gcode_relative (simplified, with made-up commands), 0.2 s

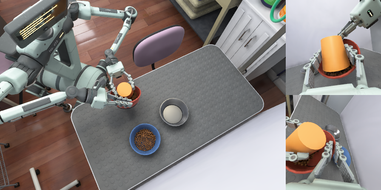R 580 -160 1012, 81 32 -49, 53 -76 37, 6. L 535 -98 990, 68 -71 18, -71 -70 -7, 72. Camera 734 -392 1779, -13 35 -93, 93 37 1

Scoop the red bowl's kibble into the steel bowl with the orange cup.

T1 G91 G1 X0.6 Y-0.7 Z-1.9 A0.7 B0.1 C-0.1 S0.4
T2 G91 G1 X-1.7 Y2.3 Z-3.2 A6.5 B3.8 C0.2 S66.7
